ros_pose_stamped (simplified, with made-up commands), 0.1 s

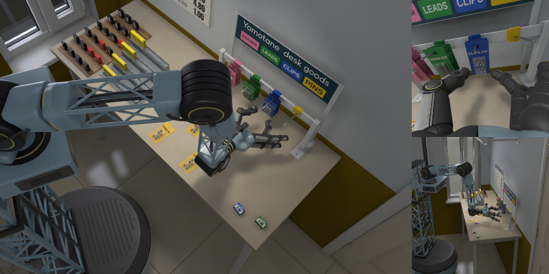R 818 -35 971, 91 40 -11, 37 -91 -20, 46, tips 0 -36 176, 30 120 161, 0 34 178, -30 121 160. Base. Camera 303 -620 2087, 23 45 -86, 92 -39 4
pose: {position: {x: 0.8177, y: -0.0354, z: 0.9708}, orientation: {x: -0.740, y: -0.076, z: -0.637, w: 0.203}}
gripper: {position: 0.0460}
thumb: {thumb_x: 0.0000, thumb_y: -0.0356, thumb_z: 0.1761}
index: {index_x: 0.0303, index_y: 0.1198, index_z: 0.1607}
middle: {middle_x: 0.0000, middle_y: 0.0337, middle_z: 0.1780}
ring: {ring_x: -0.0303, ring_y: 0.1213, ring_z: 0.1598}
base: {forward: 0.0000, left: 0.0000, turn_left: 0.000}

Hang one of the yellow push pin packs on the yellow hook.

pose: {position: {x: 0.8088, y: -0.0387, z: 0.9706}, orientation: {x: -0.739, y: -0.077, z: -0.638, w: 0.204}}
gripper: {position: 0.0471}
thumb: {thumb_x: 0.0000, thumb_y: -0.0365, thumb_z: 0.1760}
index: {index_x: 0.0303, index_y: 0.1245, index_z: 0.1578}
middle: {middle_x: 0.0000, middle_y: 0.0336, middle_z: 0.1779}
ring: {ring_x: -0.0303, ring_y: 0.1237, ring_z: 0.1574}
base: {forward: -0.0001, left: 0.0000, turn_left: 0.000}
